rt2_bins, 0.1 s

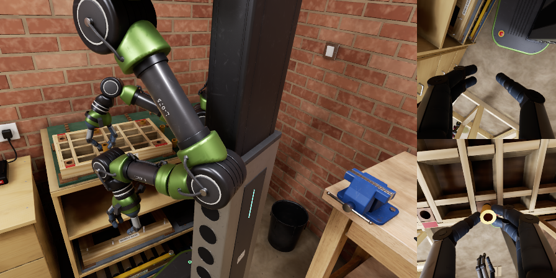R 421 96 956, -2 -6 -100, -34 -94 7, 14, tips 0 -16 143, 12 16 146, -12 15 146. L 134 229 834, 20 3 -98, -97 -15 -21, 32, tips 0 25 145, 12 -24 146, -12 -24 146. Base. Camera -417 563 1513, 51 -70 -49, -78 -62 7

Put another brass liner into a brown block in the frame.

0 128 128 126 128 128 128 255 128 128 128 128 128 128 128 128 128 128 128 128 128 128 128 190 128 128 128 128 128 128 128 128 128 128 128 128
